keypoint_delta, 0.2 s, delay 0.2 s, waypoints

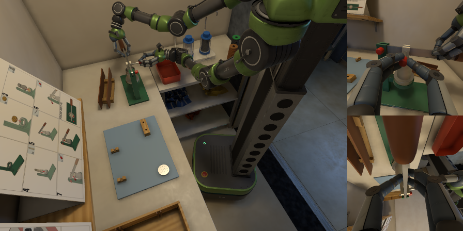R -303 769 1045, 30 85 -44, 90 -11 41, 2, tips 0 -11 144, 12 8 146, -12 8 146. L -202 774 984, -90 1 -44, -44 1 90, 5, tips 0 11 145, 12 -10 146, -12 -14 147. Base. Camera 993, -2 80 60, 100 2 0

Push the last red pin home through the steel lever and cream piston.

R499499501505499501497500497t500522489i500479489m500478487 L489501495501498498496498507t500483492i500511495m500518492 B500501500
